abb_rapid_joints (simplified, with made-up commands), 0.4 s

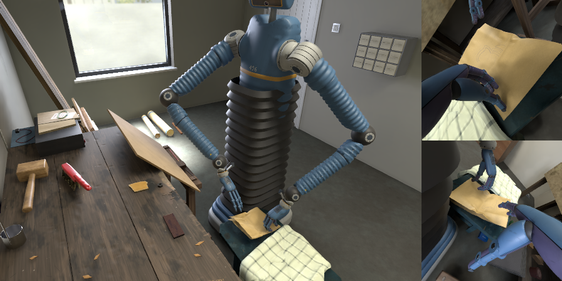R joints 60 12 -134 97 11 -26 55, 300 95 470, -4 -8 -100, 7 99 -8, 116, tips 16 -20 141, 26 152 119, 4 172 118, -17 156 119. L joints -40 30 -14 99 -2 -19 25, 173 346 376, -3 0 -100, -98 19 3, 38, tips 15 -15 144, 23 -67 142, 6 -68 142, -10 -68 137. Torso joints 446. Camera 1141 1066 1569, -51 -71 -48, -81 58 1
T_ROB_R: MoveAbsJ [59.8,12.2,-134.0,97.1,11.4,-25.8,54.8], v10, fine, tool0;
T_ROB_R: g_MoveTo 116.2;
T_ROB_R: Set_thumb [15.6,-19.9,141.4];
T_ROB_R: Set_index [26.0,152.4,119.5];
T_ROB_R: Set_middle [4.2,172.2,117.7];
T_ROB_R: Set_ring [-16.8,155.7,119.1];
T_ROB_L: MoveAbsJ [-39.7,29.5,-14.1,98.5,-2.5,-18.7,25.2], v10, fine, tool0;
T_ROB_L: g_MoveTo 37.6;
T_ROB_L: Set_thumb [14.8,-14.9,144.3];
T_ROB_L: Set_index [23.3,-67.3,141.9];
T_ROB_L: Set_middle [5.9,-67.6,142.0];
T_ROB_L: Set_ring [-10.1,-68.5,137.3];
Set_torso [446.0];

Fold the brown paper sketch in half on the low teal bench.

T_ROB_R: MoveAbsJ [58.6,2.7,-128.9,90.0,36.6,-34.3,34.8], v300, fine, tool0;
T_ROB_R: Set_thumb [15.5,-20.0,141.6];
T_ROB_R: Set_index [26.1,152.3,119.6];
T_ROB_R: Set_middle [4.2,172.2,117.6];
T_ROB_R: Set_ring [-16.8,155.1,119.3];
T_ROB_L: MoveAbsJ [-39.7,29.3,-14.0,98.4,-2.7,-18.6,25.2], v10, fine, tool0;
T_ROB_L: g_MoveTo 37.1;
T_ROB_L: Set_thumb [14.1,-14.9,144.4];
T_ROB_L: Set_index [23.4,-67.7,142.1];
T_ROB_L: Set_middle [5.9,-68.0,142.1];
T_ROB_L: Set_ring [-10.1,-68.9,137.3];
